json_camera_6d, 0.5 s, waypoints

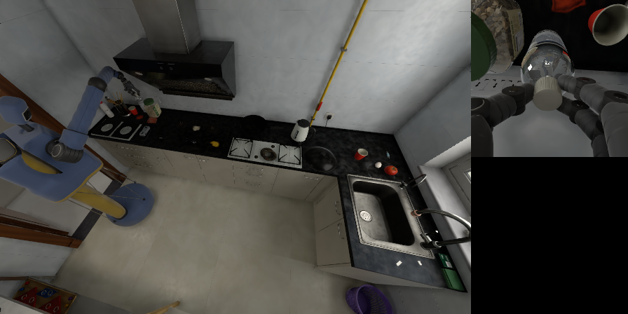R -1167 -740 1898, 9 37 92, -98 -15 16, 24, tips 0 -28 176, 15 19 179, -15 17 178. Base. Camera 2133, -4 -58 -81
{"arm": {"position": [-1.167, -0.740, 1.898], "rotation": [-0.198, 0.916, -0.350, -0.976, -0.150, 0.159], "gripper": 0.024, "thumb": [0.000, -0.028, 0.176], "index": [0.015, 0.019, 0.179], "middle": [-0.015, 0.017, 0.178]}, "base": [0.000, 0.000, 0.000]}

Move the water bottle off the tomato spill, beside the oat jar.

{"arm": {"position": [-1.167, -0.737, 1.908], "rotation": [-0.197, 0.918, -0.343, -0.975, -0.148, 0.163], "gripper": 0.009, "thumb": [0.000, -0.007, 0.168], "index": [0.015, 0.003, 0.172], "middle": [-0.015, 0.000, 0.171]}, "base": [0.000, 0.000, 0.000]}
